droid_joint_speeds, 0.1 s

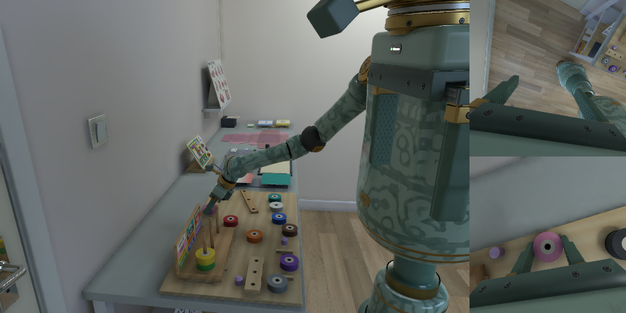R joints 30 31 -29 57 41 -52 37, 570 -413 29, 52 -12 -84, -22 -98 0, 52. L joints 17 138 -16 115 162 -91 32, 292 449 500, 0 0 -100, 0 -100 0, 110. Torso joints 451. Base. Camera 441 725 611, 2 -95 -31, -100 -1 -3

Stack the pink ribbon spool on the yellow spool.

[-0.10, 0.16, 0.11, 0.58, 0.10, -0.50, 0.29, 0.60, 0.02, 0.00, -0.01, 0.01, 0.00, 0.00, 0.00, 0.00, 0.000, 0.000, 0.000, 0.00]
